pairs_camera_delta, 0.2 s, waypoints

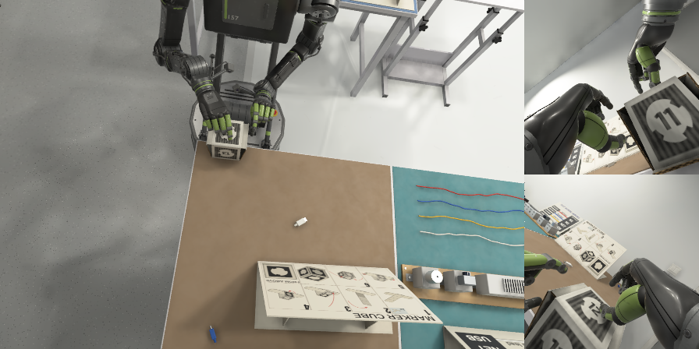R -111 -125 1079, 20 83 53, 41 42 -81, 22, tips 15 21 124, 15 74 125, 6 44 75, -10 40 67, -21 39 59. L -28 -151 1145, -18 96 -23, -14 21 97, 34, tips 15 -13 125, 15 -81 126, 7 -43 74, -10 -40 66, -21 -39 60. Base. Camera 1101, 12 -35 -93

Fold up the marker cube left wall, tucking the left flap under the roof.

R: position x=+0 y=+3 z=+7 rotation rx=+0.5 ry=-0.2 rz=+0.1 grip=+18 thumb thumb_x=-1 thumb_y=-18 thumb_z=+1 index index_x=+0 index_y=+0 index_z=+0 middle middle_x=+0 middle_y=+0 middle_z=-1 ring ring_x=+0 ring_y=+0 ring_z=+0 little little_x=-1 little_y=+0 little_z=+0 | L: position x=+0 y=+0 z=+0 rotation rx=+0.2 ry=+0.2 rz=+0.5 grip=-6 thumb thumb_x=+0 thumb_y=-4 thumb_z=+0 index index_x=+0 index_y=+5 index_z=+0 middle middle_x=+0 middle_y=+0 middle_z=+0 ring ring_x=+0 ring_y=+0 ring_z=+0 little little_x=+1 little_y=+0 little_z=-1 | base forward=+0 left=+0 turn_left=+0.0
